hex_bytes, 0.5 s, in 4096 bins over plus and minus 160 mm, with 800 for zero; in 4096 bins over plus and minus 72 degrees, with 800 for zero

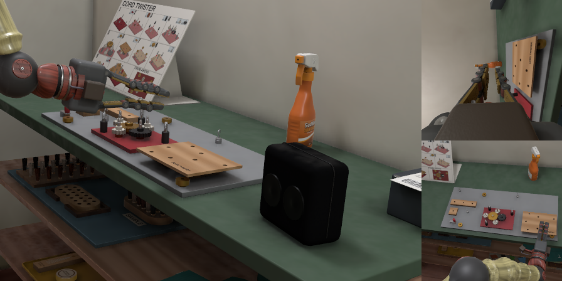R -94 253 1229, 85 19 49, -17 98 -9, 16. Base. Camera 435, 2 26 97, 100 -7 0

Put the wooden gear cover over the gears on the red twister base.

80B7BD7FD84B7AF7F6E15800800800
